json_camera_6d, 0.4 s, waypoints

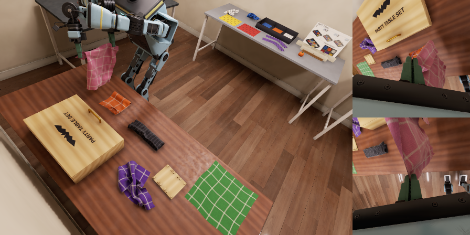R -380 -436 1134, -1 87 49, -80 -30 52, 2. L -511 -331 1009, -2 88 47, -22 -46 86, 2. Base. Camera 1005, 19 -62 -76
{"right": {"position": [-0.380, -0.436, 1.134], "rotation": [-0.599, 0.386, -0.701, -0.801, -0.296, 0.521], "gripper": 0.002}, "left": {"position": [-0.511, -0.331, 1.009], "rotation": [-0.975, 0.086, -0.204, -0.221, -0.462, 0.859], "gripper": 0.002}, "base": [0.000, 0.000, 0.000]}

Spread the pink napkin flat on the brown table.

{"right": {"position": [-0.379, -0.435, 1.134], "rotation": [-0.598, 0.390, -0.701, -0.801, -0.310, 0.511], "gripper": 0.001}, "left": {"position": [-0.510, -0.329, 1.009], "rotation": [-0.974, 0.076, -0.211, -0.222, -0.473, 0.853], "gripper": 0.000}, "base": [0.001, 0.012, -0.002]}
